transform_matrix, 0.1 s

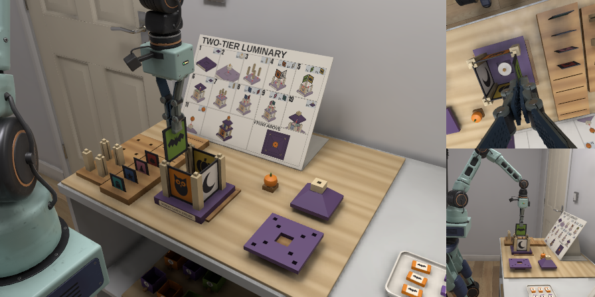R 459 68 1001, 0 0 -100, 0 100 0, 1. Base. Camera -156 -507 1447, 69 50 -53, 57 -82 -3
matrix: -1.000 -0.005 0.001 0.459 -0.005 1.000 0.000 0.068 -0.001 0.000 -1.000 1.001; gripper: 0.001
base: 0.000 0.000 0.000

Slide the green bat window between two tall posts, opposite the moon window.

matrix: -1.000 -0.005 0.001 0.459 -0.005 1.000 0.000 0.068 -0.001 0.000 -1.000 0.991; gripper: 0.000
